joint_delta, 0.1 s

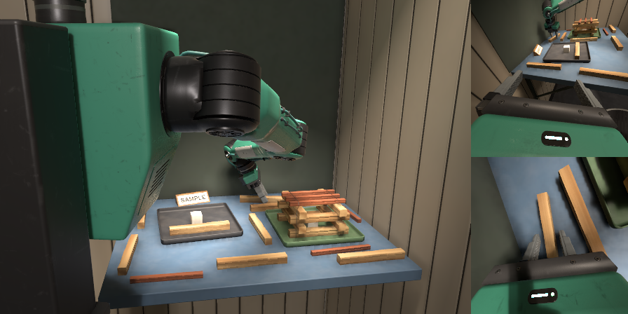R joints 68 20 -84 47 -133 82 -56, 778 -310 22, 13 -46 -88, -99 -4 -13, 40. L joints -23 50 -4 121 111 -30 88, 446 243 113, 57 -79 -24, -81 -49 -30, 110. Torso joints 713. Base. Camera -540 -313 510, 96 8 -25, 8 -100 0

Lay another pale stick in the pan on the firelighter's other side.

R500499500499500500499460 B500500500
